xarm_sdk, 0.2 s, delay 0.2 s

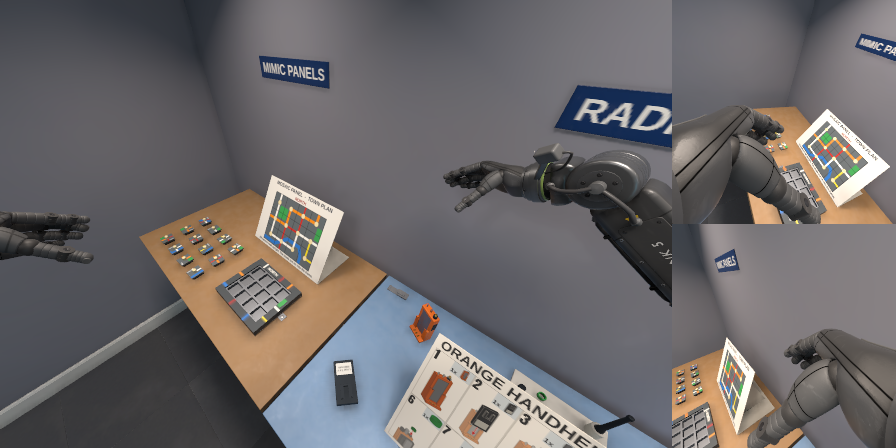R 530 -282 513, 23 73 -64, 97 -21 10, 81, tips 13 -10 103, 18 89 104, 3 90 105, -11 90 102, -24 88 86. L 410 311 545, 47 -65 -60, -80 -60 3, 81, tips 13 10 103, 18 -89 104, 3 -89 105, -11 -90 102, -24 -88 86. Base. Head -5 39. Camera 140 -11 763, 78 -7 -63, -9 -100 0
right.set_servo_cartesian([530.3, -282.3, 513.0, 171.0, -49.7, 84.5])
right.set_gripper_position(850)
right.move_thumb(12.5, -10.4, 103.3)
right.move_index(17.8, 89.0, 104.3)
right.move_middle(3.3, 89.6, 105.3)
right.move_ring(-10.6, 89.9, 102.2)
right.move_little(-23.7, 87.8, 85.8)
left.set_servo_cartesian([409.7, 310.8, 545.1, 177.1, -53.2, -50.7])
left.set_gripper_position(850)
left.move_thumb(12.6, 10.3, 103.3)
left.move_index(17.8, -89.0, 104.3)
left.move_middle(3.3, -89.5, 105.3)
left.move_ring(-10.6, -90.1, 102.1)
left.move_little(-23.7, -87.9, 85.8)
base.move(0.0, 0.0, 0.0)
head.move(-5.1, 38.7)

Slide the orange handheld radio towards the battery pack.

right.set_servo_cartesian([529.1, -281.1, 513.9, 170.8, -49.6, 84.6])
left.set_servo_cartesian([408.5, 312.1, 545.3, 177.1, -53.3, -50.8])
base.move(21.7, -29.9, 4.3)
